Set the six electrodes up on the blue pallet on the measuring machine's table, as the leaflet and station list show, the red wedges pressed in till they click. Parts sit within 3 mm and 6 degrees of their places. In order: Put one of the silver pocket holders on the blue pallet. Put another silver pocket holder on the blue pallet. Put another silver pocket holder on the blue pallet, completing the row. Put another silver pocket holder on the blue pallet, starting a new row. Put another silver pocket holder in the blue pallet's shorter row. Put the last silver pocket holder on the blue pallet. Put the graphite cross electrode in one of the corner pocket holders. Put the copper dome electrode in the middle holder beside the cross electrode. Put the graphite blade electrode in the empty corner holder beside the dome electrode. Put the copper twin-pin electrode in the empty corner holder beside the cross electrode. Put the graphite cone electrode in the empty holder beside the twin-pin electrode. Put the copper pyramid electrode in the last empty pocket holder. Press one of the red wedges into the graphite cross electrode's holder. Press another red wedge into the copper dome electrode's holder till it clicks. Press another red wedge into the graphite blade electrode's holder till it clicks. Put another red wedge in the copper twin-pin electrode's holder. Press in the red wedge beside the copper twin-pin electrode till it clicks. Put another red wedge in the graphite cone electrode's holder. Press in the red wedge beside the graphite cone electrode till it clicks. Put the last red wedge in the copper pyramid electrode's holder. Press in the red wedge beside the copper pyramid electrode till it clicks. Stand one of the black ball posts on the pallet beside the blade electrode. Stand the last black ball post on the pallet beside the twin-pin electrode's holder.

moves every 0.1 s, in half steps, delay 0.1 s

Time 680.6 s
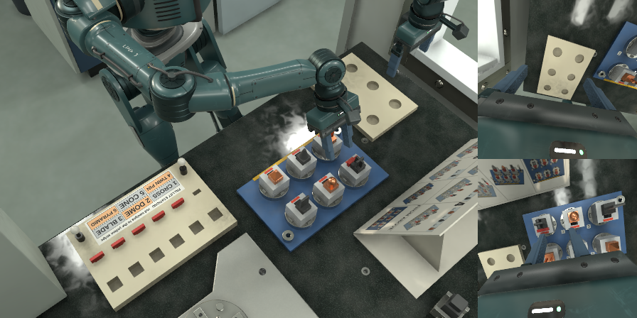C557 R548732405523593470420500440044e463680401 L595725462500600500424500436110e569673532

R389506477504500502500
R389506477
R389506479504502504500
R389506477
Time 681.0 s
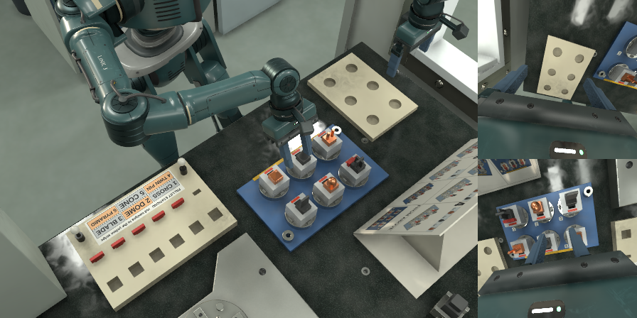C557 R522733400522594472420501439044e437679386 L595725462500600500424500435110e569673532

R391506477502500504500
R387506477502500504500
R387506477504500504500
R389506477
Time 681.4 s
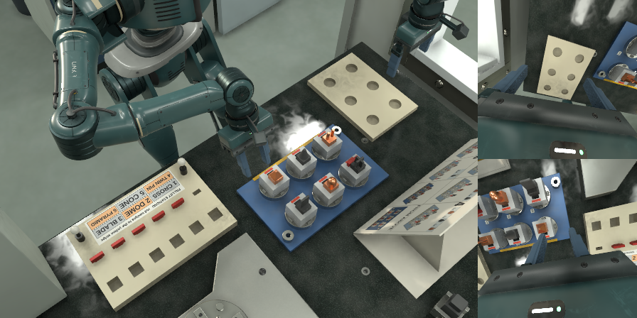C557 R501734395520594473420500440044e420680382 L595725462500600500424500435110e569673532

R389506479
R389506479502500504500
R389510477504500504500
R393518477504500504500
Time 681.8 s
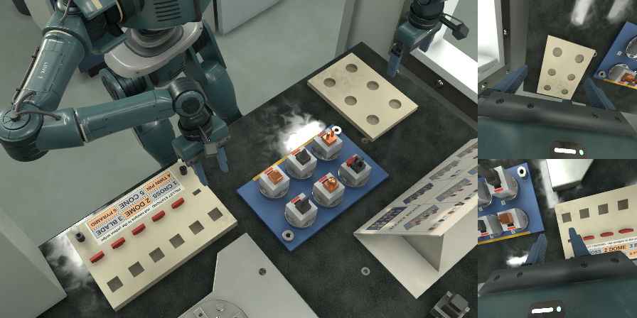C557 R478735391519595475420500440044e395681384 L595725462500600500424500435110e569673532

R413534482
R437548487
R470546495500500502500
R490532498
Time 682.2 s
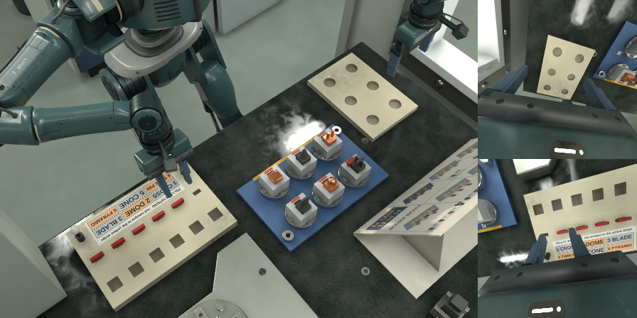C557 R460741387518596477420501440044e375683391 L595725462500600500424500435110e569673532

R500518500
hold
hold
hold
